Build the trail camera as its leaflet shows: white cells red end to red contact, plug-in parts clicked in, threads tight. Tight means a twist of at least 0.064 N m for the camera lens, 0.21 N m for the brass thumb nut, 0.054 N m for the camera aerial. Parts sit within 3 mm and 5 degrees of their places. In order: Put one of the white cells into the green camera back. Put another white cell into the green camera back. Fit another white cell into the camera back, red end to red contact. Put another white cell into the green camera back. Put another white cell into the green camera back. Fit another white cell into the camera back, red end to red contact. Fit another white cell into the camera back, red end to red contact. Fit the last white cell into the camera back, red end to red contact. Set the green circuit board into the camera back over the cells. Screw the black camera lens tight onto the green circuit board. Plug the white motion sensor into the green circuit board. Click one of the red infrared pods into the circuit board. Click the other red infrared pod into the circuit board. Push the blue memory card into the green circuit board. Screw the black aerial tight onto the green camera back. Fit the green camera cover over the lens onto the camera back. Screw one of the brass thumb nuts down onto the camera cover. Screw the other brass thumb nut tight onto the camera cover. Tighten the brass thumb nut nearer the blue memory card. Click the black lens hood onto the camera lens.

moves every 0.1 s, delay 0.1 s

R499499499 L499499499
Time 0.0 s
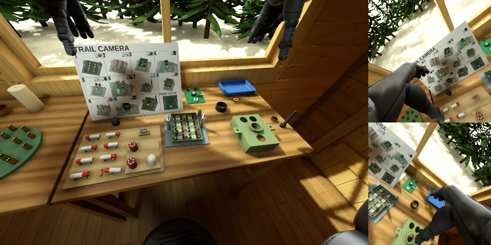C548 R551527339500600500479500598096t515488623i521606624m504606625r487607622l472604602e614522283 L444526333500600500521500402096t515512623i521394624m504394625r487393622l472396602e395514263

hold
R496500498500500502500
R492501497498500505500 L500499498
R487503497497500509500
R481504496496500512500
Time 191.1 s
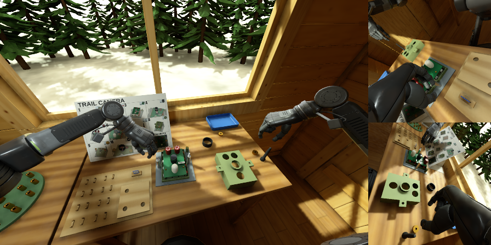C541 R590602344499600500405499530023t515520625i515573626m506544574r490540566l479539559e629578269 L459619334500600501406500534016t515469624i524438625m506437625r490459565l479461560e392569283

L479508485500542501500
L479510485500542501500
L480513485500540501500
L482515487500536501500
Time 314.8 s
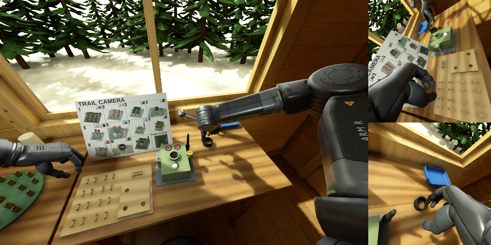C541 R530618361500600499538501593038t515520625i524574626m506572625r490540564l479539559e589537316 L410601305500600500426500432013t515467625i524439626m507439626r490459566l478461559e363557219

R528509526501460501500r500501501e541515475
R526508524501462501500
R522506521500468501500
R518505518500474501500
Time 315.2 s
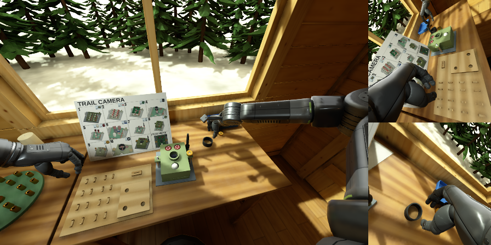C541 R541622372501600499480501598038t515520625i524574626m506572625r490540566l479539559e606544306 L410601305499600500426499432013t515467625i524439626m507439626r490459566l478461559e363557219

R517505517501476500500
R517505517501476500500e504513499
R517505517501477500500e504523500 Le500497500
R517506517501478500500e501530503
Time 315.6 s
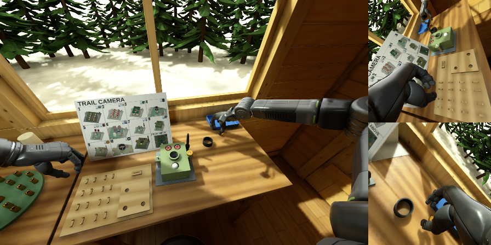C541 R548624379500600499446501584038t515520625i524574626m506572625r490540566l479539559e609547304 L410601305499600500426500432013t515467625i524439626m507439626r490459566l478461559e363557219

R518508518500476500500e496533505
R520514518500474500500
R518516517501475500500
R511519511501481500500
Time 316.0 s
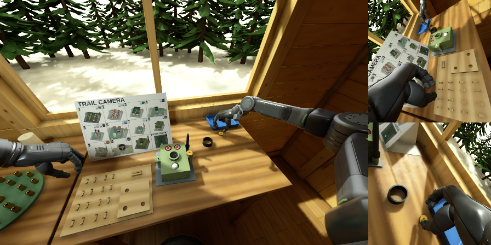C541 R556629387500600499421501561038t515520625i524574626m506572625r490540566l479539559e607561307 L410601305499600500426500432013t515467625i524439626m507439626r490459566l478461559e363557219

R505517505501488500500
hold
R501501500
hold
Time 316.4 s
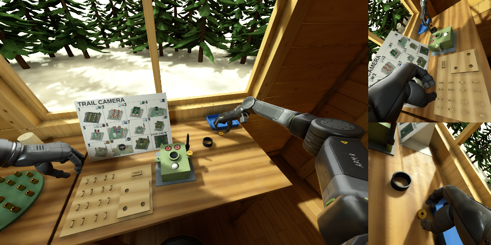C541 R559635390500600500410500545038t515520625i524574626m506572625r490540566l479539559e602568311 L410601305499600500426499432013t515467625i524439626m507439626r490459566l478461559e363557219

R501499499500500500500
hold
hold
R500506499
R499512498
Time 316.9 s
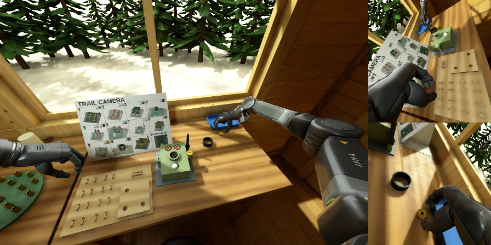C541 R559635391500600500410500545038t515520625i524574626m506572625r490540566l479539559e602568311 L410601305499600500426499432013t515467625i524439626m507439626r490459566l478461559e363557219

R499515498
R500513499
R500509499m501501500
hold
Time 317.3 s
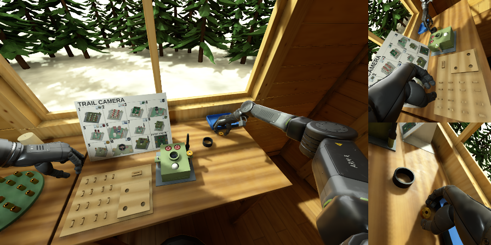C541 R559641390500600500410500545038t515520625i524574626m506572625r490540566l479539559e601571311 L410601305499600500426499432013t515467625i524439626m507439626r490459566l478461559e363557219

hold
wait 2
R500498499500499500500t500504500i500495500m500497500
Rt500506500i500493500m500495500
Rt500506500i500493500m500495500
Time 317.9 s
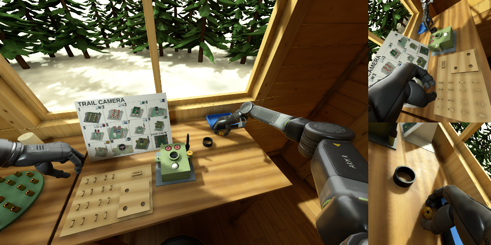C541 R559642390500600500410500544036t515521625i524572626m507573625r490540566l479539559e600571311 L410601305499600500426500432013t515467625i524439626m507439626r490459566l478461559e363557219

Rt500505500i500493500m500495500
Rt500505500i500493500m500495500
Rt500502500i500492499m500495500
Rt500500499i500498499m500495500
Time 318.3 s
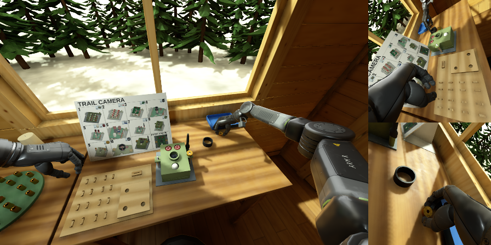C541 R559642390500600500410500544023t515527625i524564626m507566625r490540566l479539559e600571311 L410601305499600500426500432013t515467625i524439626m507439626r490459566l478461559e363557219

Rm500497500
Rt501509498i499495499m499499499
Rt501515497i499492498m499497498r500500497l500500498
hold
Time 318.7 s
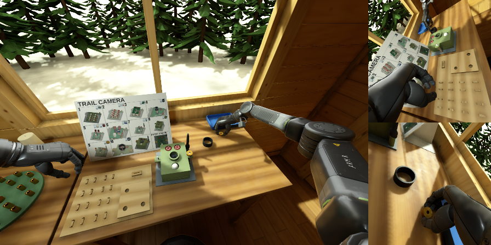C541 R559642390500600500410500544022t515526624i524562626m507563626r490540566l479539559e600571311 L410601305499600500426499432013t515467625i524439626m507439626r490459566l478461559e363557219

Ri498492498m500495498r500500497l501500497
Rr500500497
Rl501501498
R501498500t502512497r500500497l500500498
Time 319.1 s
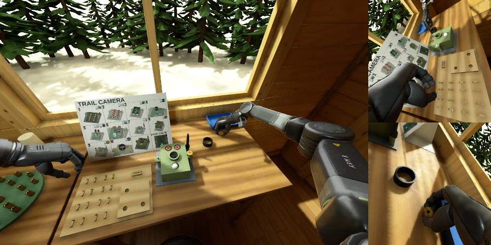C541 R559642390500600500410500544020t514528624i524562626m506563625r490540562l479539557e600571311 L410601305499600500426499432013t515467625i524439626m507439626r490459566l478461559e363557219

R501493500
R500485499r500501497l500500498
R499472498500497500500e504485499
R496461497501492500500r500501498l500501498e503481500
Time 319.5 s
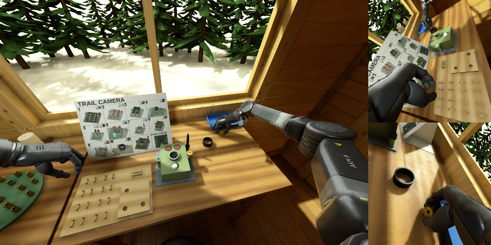C541 R559639390500600500410500544020t514528624i524562626m506563625r490540559l479540554e601570311 L410601305499600500426499432013t515467625i524439626m507439626r490459566l478461559e363557219

R486454490500481500500e497481503
R475454482500471500500t503514497i499491497m500494498r499501499e490483509
R464457477500464500500t503515496i498490497r499501499l500501499
R459465473500462500500t503516496
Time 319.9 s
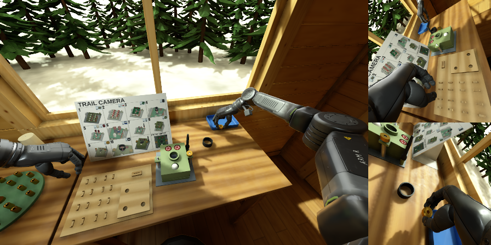C541 R553622387500600500402500520020t514528624i524562626m506563625r490541557l478541552e600563313 L410601305499600500426499432013t515467625i524439626m507439626r490459566l478461559e363557219

R456472471499461500500t502516496r500501499
R456478471499460500500e467491517
R458482472499460500500e464491516
R458485471500461500500e463493515
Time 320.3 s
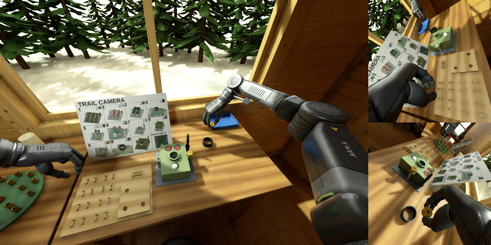C541 R535610375500600500407500464019t514528624i524562626m506563625r490542556l478542551e590559319 L410601305499600500426499432013t515467625i524439626m507439626r490459566l478461559e363557219

R458487471500461500500e460495514
R458488471499461500500e456494512
R459490471499461500500t502514497e455496510
R459490472500461500500t502516496m500493497e453494507
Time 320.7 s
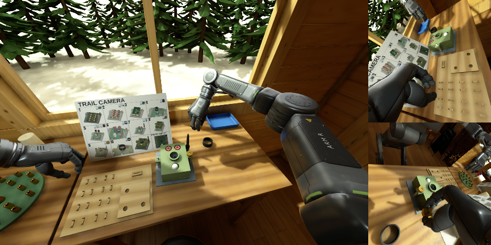C541 R517605363500600500442500418019t514528624i524562626m506563625r490543556l478542551e573556325 L410602305499600500426499432013t515467625i524439626m507439626r490459566l478461559e363557219

R458492471500462500500e452494504
R457493471500462500500e449495501
R456496469500461500500e446494498
R454498469499461500500e443489492
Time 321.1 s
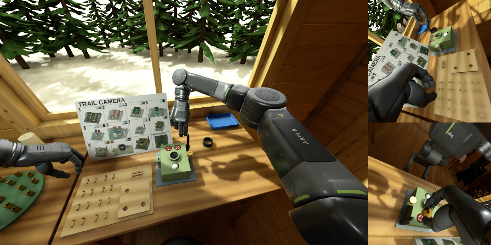C541 R501602353500600500489500401019t514528625i524561626m507563625r490543556l478542551e553553327 L410601305499600500426500432013t515467625i524439626m507439626r490459566l478461559e363557219

R453506468499462500500e441491488
R455514469500464500500t502514496i499491497m499495498e442496485
R464525475500468500500t501512497i499492497m499496498e453506484
R477533483500475501500
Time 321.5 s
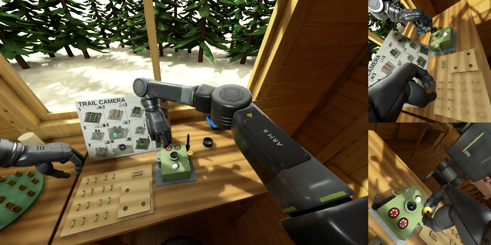C541 R479604339501600500550499413019t514528625i524561626m506563625r490543556l478542551e529550322 L410602305500600500426500432013t515467625i524439626m507439626r490459566l478461559e364557219

R491533492500486501500
R498526497t502513497e493522498
R502513499t503515496i498491497m500494498
R501504499t502512497i499493498m500496499
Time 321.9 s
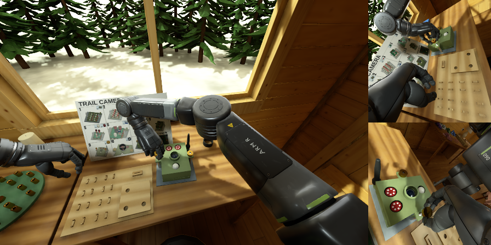C541 R473616335500600500569499428020t514528625i524561626m506563625r490543556l478542551e521558320 L411601305500600500426500432013t515467625i524439626m507439626r490459566l478461559e364557219

hold
hold
Rm500495498
R502499499
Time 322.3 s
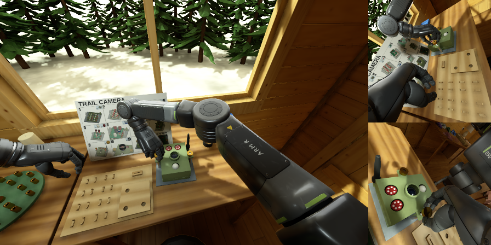C541 R472619334500600500569500428020t514528625i525561626m506564625r490543556l478542551e521559320 L410601305500600500426500432013t515467625i524439626m507439626r490459566l478461559e364557219

R503501500
R503502500
R502503499
R501503499
